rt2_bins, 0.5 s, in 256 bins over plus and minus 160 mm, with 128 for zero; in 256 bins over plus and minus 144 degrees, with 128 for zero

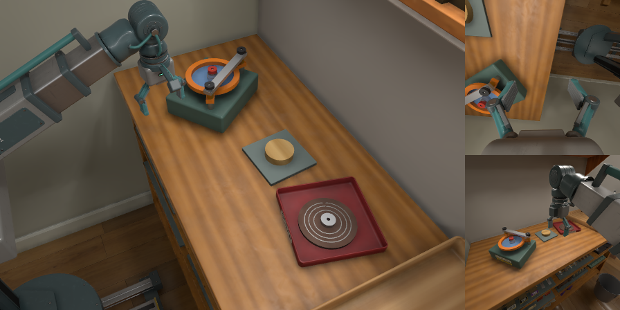R 594 3 238, 0 0 -100, -99 -17 -1, 90. Base. Camera 419 -774 916, 28 60 -75, 90 -44 -1

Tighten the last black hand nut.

0 127 128 126 128 128 130 16 128 128 128
